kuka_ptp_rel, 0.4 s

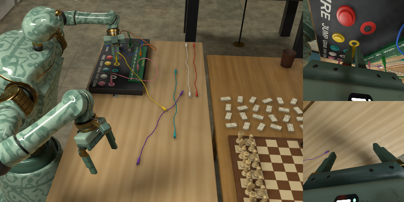R joints 135 82 -87 115 -137 129 -173, 489 -444 993, 32 -13 -94, -38 -92 -1, 110. L joints 125 108 -106 112 144 -97 -43, 387 453 829, 15 -50 -86, 96 27 1, 10. Torso joints 153. Base. Camera 693 -1248 1840, -5 80 -60, 100 7 1

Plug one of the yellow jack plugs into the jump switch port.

R: PTP_REL {A1 -0.02, A2 -0.17, A3 -0.02, A4 -0.09, A5 -0.03, A6 0.02, A7 0.05}
L: PTP_REL {A1 -0.56, A2 -0.28, A3 -2.89, A4 -0.44, A5 -2.30, A6 3.77, A7 -3.16}
L: GRIP(0.3)
